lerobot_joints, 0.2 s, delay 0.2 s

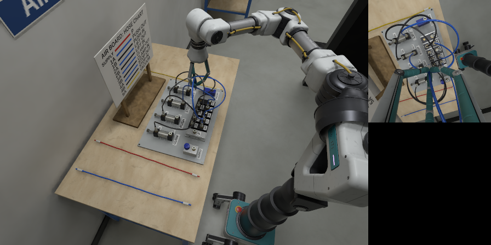R joints 83 68 -73 119 93 -100 -79, 493 -346 1140, 0 0 -100, -63 78 1, 3, tips 0 -8 200, 6 3 200, -8 5 200. Torso joints 491. Base. Camera 330 331 1841, 18 -53 -83, -95 -31 -1
{"j1.pos": 83.1, "j2.pos": 67.9, "j3.pos": -73.2, "j4.pos": 118.6, "j5.pos": 92.6, "j6.pos": -100.5, "j7.pos": -78.7, "grip.pos": 2, "thumb_x.pos": 0.0, "thumb_y.pos": -7.8, "thumb_z.pos": 199.7, "index_x.pos": 6.1, "index_y.pos": 3.0, "index_z.pos": 199.7, "middle_x.pos": -8.5, "middle_y.pos": 4.8, "middle_z.pos": 200.2, "t1.pos": 490.8, "forward.pos": 0.0, "left.pos": 0.0, "turn_left.pos": 0.0}

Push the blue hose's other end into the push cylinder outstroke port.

{"j1.pos": 88.6, "j2.pos": 56.9, "j3.pos": -84.7, "j4.pos": 108.0, "j5.pos": 90.2, "j6.pos": -94.1, "j7.pos": -111.1, "grip.pos": 0, "thumb_x.pos": 0.0, "thumb_y.pos": -0.2, "thumb_z.pos": 197.0, "index_x.pos": -3.7, "index_y.pos": -2.2, "index_z.pos": 195.8, "middle_x.pos": 2.6, "middle_y.pos": -1.7, "middle_z.pos": 196.0, "t1.pos": 489.7, "forward.pos": 0.0, "left.pos": -0.1, "turn_left.pos": 0.0}
